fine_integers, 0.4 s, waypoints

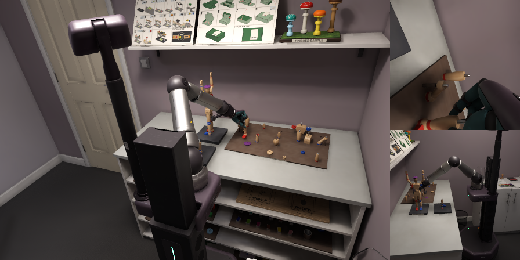R 687 -65 79, 7 -57 -82, 99 11 1, 4, tips 9 34 123, 16 61 126, 7 45 63, -10 43 56, -22 42 51. Base. Camera -644 -399 859, 77 39 -50, 39 -91 -10
68668,-6490,7933,17513,19531,-5500,387,864,3415,12303,1628,6108,12589,655,4496,6307,-1031,4285,5609,-2196,4182,5091,0,0,0

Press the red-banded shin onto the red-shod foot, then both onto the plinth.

65885,-3338,10303,16745,19845,-4594,0,1645,5547,11633,1986,3605,11593,650,4502,6304,-1045,4312,5603,-2154,4182,5078,-12,16,1
